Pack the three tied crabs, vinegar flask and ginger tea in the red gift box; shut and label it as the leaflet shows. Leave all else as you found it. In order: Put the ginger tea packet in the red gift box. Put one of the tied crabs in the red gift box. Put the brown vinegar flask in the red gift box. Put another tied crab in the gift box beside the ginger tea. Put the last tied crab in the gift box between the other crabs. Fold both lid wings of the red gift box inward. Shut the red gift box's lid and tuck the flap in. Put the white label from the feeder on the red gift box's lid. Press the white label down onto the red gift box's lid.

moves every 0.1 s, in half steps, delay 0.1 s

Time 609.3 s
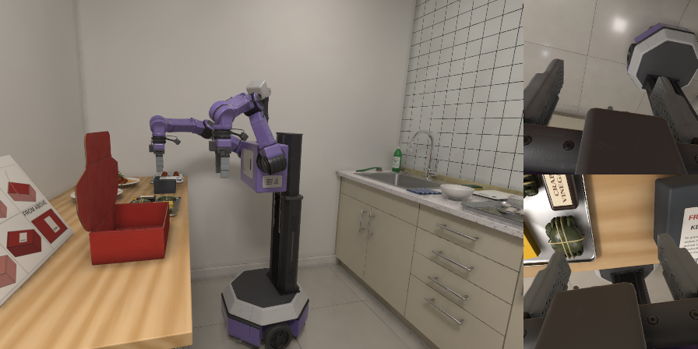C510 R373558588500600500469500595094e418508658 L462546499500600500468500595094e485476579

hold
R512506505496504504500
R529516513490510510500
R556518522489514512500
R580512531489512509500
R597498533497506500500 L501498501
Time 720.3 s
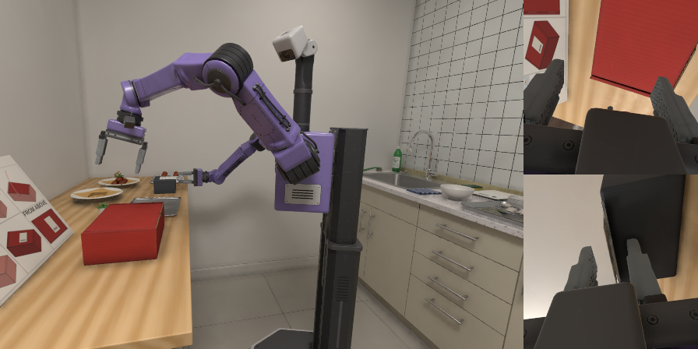C510 R383575626404500473500600500034e495520618 L393534449475597493593526525093e477471408

hold
hold
hold
hold
hold
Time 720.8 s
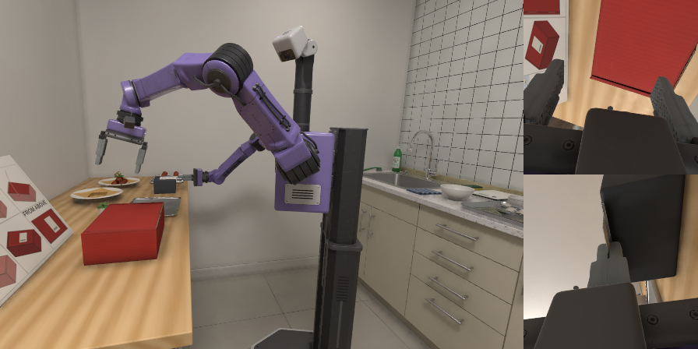C510 R383575626404500473500600500000e495520618 L393534449475597493593526525093e477471408

R517482505
R531464510e553480525
R537444510500500497500
R528434502501500493500
R515430478501498493500
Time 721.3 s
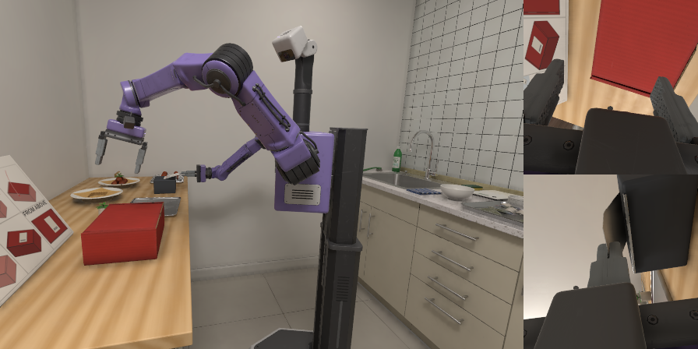C510 R388568628404501473501600500000e503517622 L393534449475597493593526525093e477471408

R505438450503498494500
R503464415500496497500
R503490391e527510509
R507506375497496500500e513522507
R507510372
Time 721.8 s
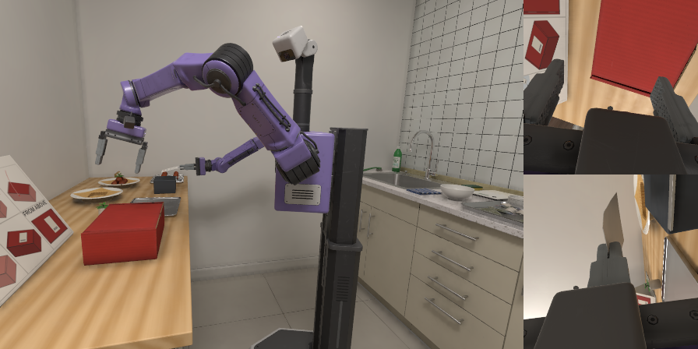C510 R389559611404505472505600501000e514513625 L393534449475597493593526525093e477471408

R508510371500496500500
R507506370500496500500
R510506369
R508504371
R511504371
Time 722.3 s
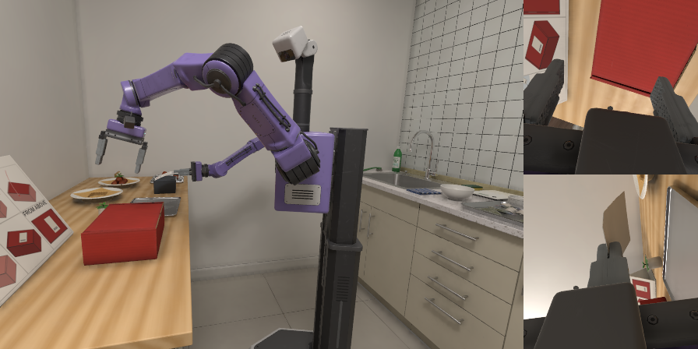C510 R391560584405504470504600500000e510514624 L393534449475597493593526525093e477471408

R510500372
R512498372501500499500
R514496374
R515494372503500497500
R514494374
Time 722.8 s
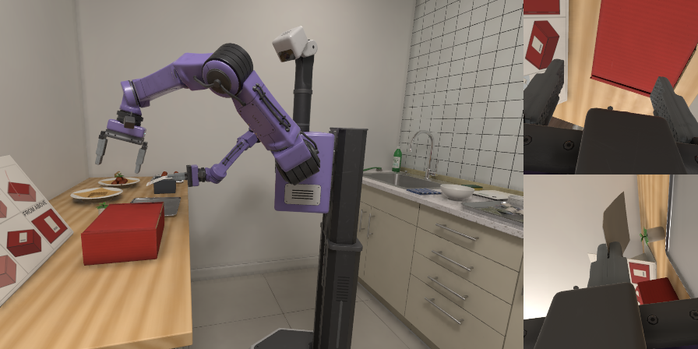C510 R393560553405505470505600500000e495507616 L393534449475597493593526525093e477471408

R515494372501500496500
R515494372
R515494372500502497500
R514494374501502499500
R514494374503502497500
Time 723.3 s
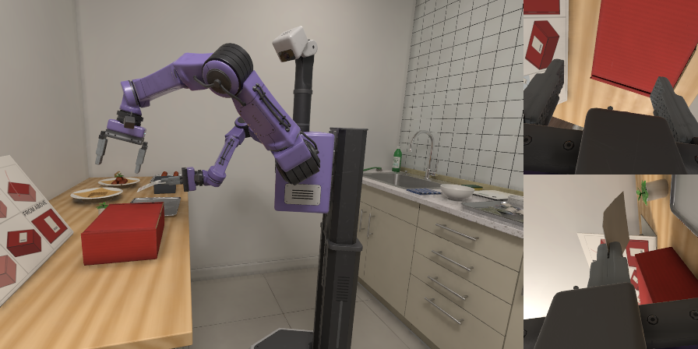C510 R397559523405508470508600501000e477502598 L393534449475597493593526525093e477471408

R517496373
R517496373501502496500
R517496373501502496500
R515494372501502496500
R517496373501502496500e477516396
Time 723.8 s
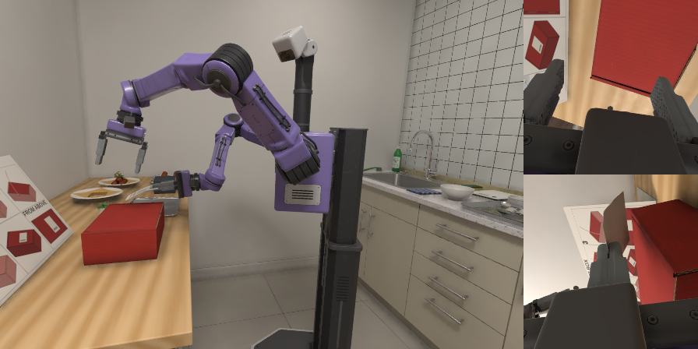C510 R400558491404511473511599503000e465501574 L393534449475597493593526525093e477471408

R517496376
R516498383501502496500
R512508408
R509516437
R505514469500500500500
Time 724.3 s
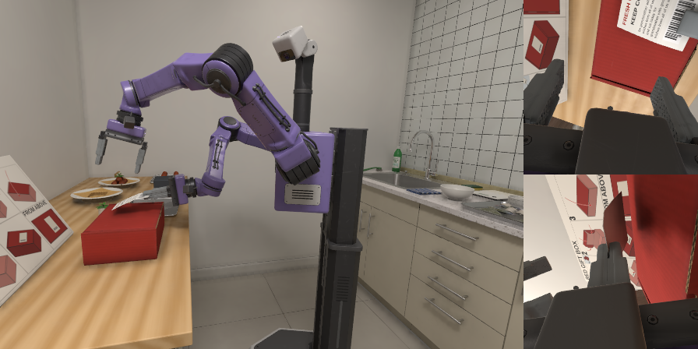C510 R404559464404514475514599504000e461505550 L393534448475597493593526525093e477471408

hold
hold
hold
hold
R499516501 L493526507500500500480
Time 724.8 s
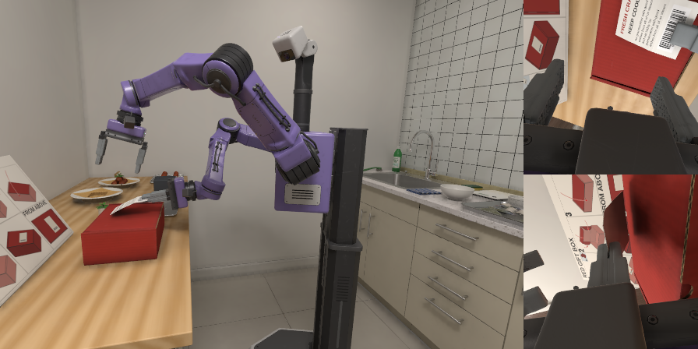C510 R404560462404514475513599504000e461507546 L393534449475597493593526525093e477471408

R499530501 L484554515500500500460
R500542503500502500500 L474586525500502500460
R497538503 L466600531500500500460
R500526503 L464610532500500500461e447544530
R500510500 L467608532501500501481e449548532
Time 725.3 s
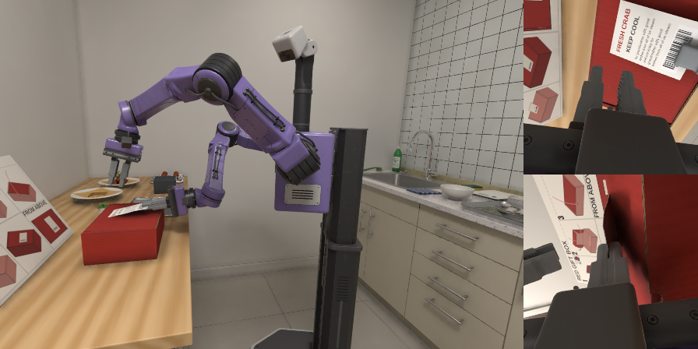C510 R404567462404514475513599503000e461510544 L388550453476597493593525525008e471475412

L477594525e460544523
L486578515
L495562506
L499550501
L500532500
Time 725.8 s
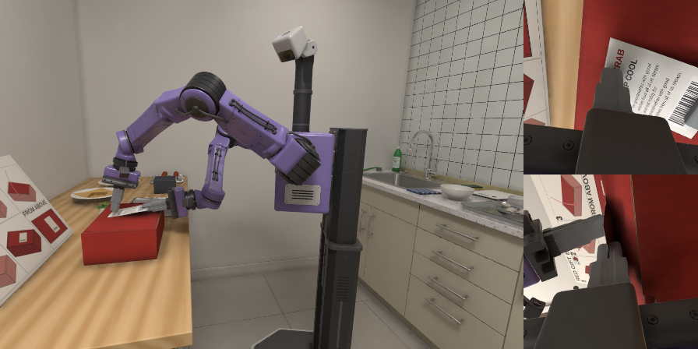C510 R404568462404514475513599503000e460511544 L384570457475597494593526525000e462484418

R501500501500500500514
R501498501
R504496501
R521492506
R546488515500500500508
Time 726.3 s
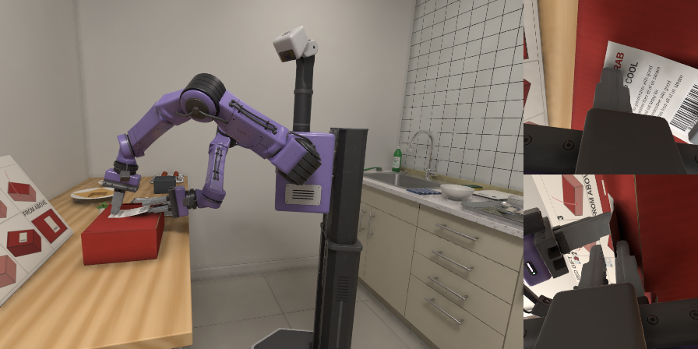C510 R405567462404514475513599503014e460511544 L384571457474596494593526525000e462485418

R561476532 L500510500
R564466549500500500512 L500508500
R566456564 L500492500
R566452573500502500506 L506476503
R558454567500502500500 L536474511
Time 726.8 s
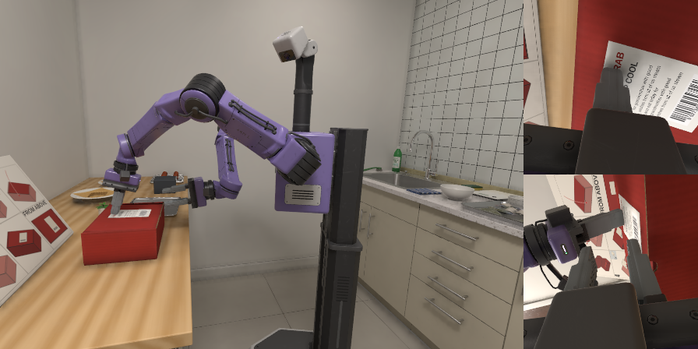C510 R419560472404514475514599504040e462500549 L384571457475597494593526525000e462485418

R547462552 L566486517e529462489
R529476530 L560514515e518478492
L531534507
R499500501 L506534500
hold
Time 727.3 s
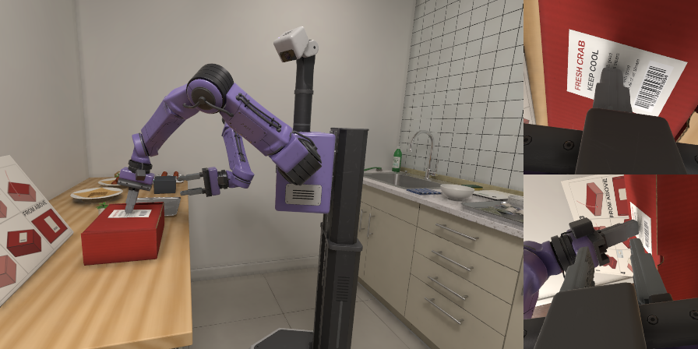C510 R428554481404514475513599504040e466491556 L393570460474596494593526525000e466480417

hold
L499508499499500499500
L499492499
L503476500
L533474509
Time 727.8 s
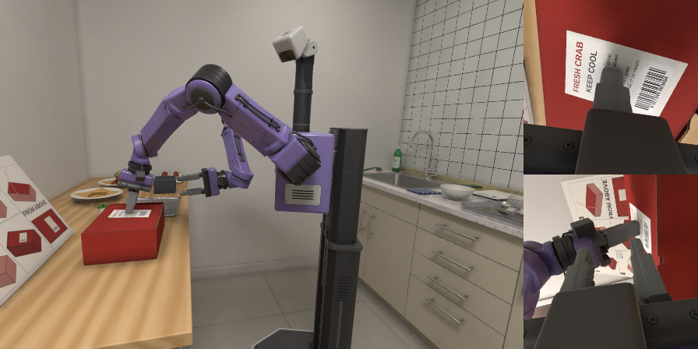C510 R427554481404514476514599504040e466491556 L393571460475597493593526525000e465480417

L566488517
L560514518e517480499
L530534509
L504532501
hold
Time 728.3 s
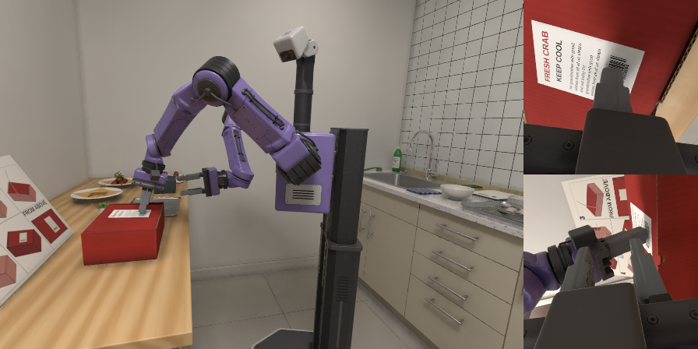C510 R427554481404514476513599503040e466491556 L403572463475597493593526525000e469475417

L499510499
L499506499500500500510
L497484497500500500506
L498458493499500499534
L494426478
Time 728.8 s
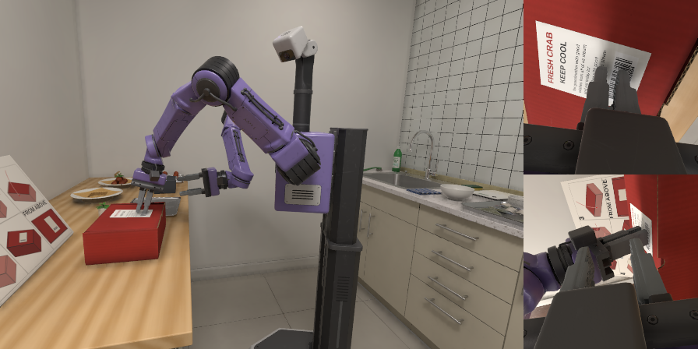C510 R427554481404514476513599504040e466491556 L403571462475597494593526525010e469475417

L492404462500500500540e534480458
L487400447500500500540e535486451
L484406441500500500540
L485426448500500500523
L489444462
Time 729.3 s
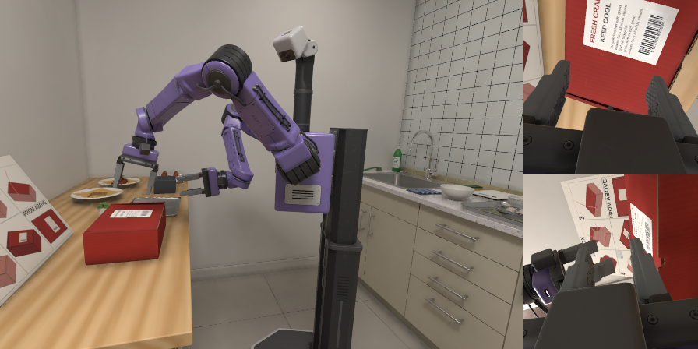C510 R427554481404514476513599504040e466491556 L400549452474596494593526525093e477471408

L495468482
L498486493
hold
hold
L500500500
